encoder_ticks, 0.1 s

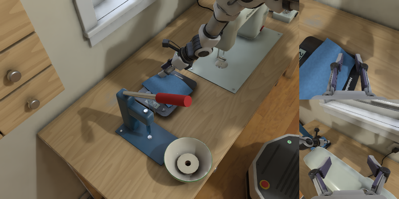R joints 133 -7 116 140 -45 14, 636 -115 308, 67 47 -57, 59 -80 3, 96. L joints 92 -8 70 -126 -26 -27, 731 232 42, 63 27 -73, 39 -92 0, 34. Torso joints 744. Camera 233 822 818, 45 -44 -78, -76 -64 -8
3556,1973,3370,3637,1541,2211,96,3100,1953,2842,612,1756,1745,34,744

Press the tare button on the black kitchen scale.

3556,1973,3370,3637,1541,2211,96,3097,1950,2832,634,1763,1723,44,744
